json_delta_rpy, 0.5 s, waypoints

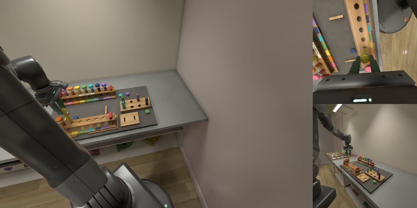R 511 -51 190, 0 0 -100, -77 64 0, 27. Base. Camera -114 -59 654, 48 -51 -71, -73 -68 0

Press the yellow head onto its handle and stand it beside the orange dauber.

{"arm": {"position": {"x": 0.4, "y": 0.3, "z": -19.6}, "grip": 0.17}, "base": {"forward": -0.1, "left": -0.1, "turn_left": 0.0}}
